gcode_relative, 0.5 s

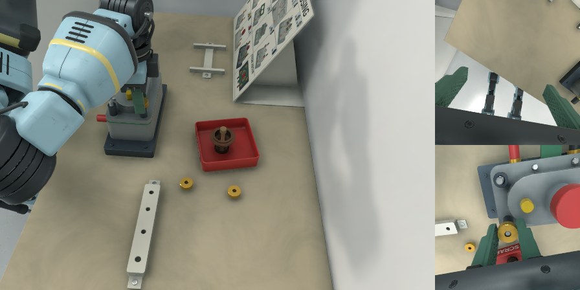R 405 -343 126, 1 0 -100, 29 96 0, 27. L 471 82 233, 0 0 -100, 0 -100 0, 110. Base. Camera 336 -945 661, 26 61 -75, 94 -33 5

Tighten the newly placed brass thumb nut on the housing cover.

T1 G91 G1 X-0.6 Y0.5 Z-0.2 A0.6 B-0.1 C-63.7 S0.2
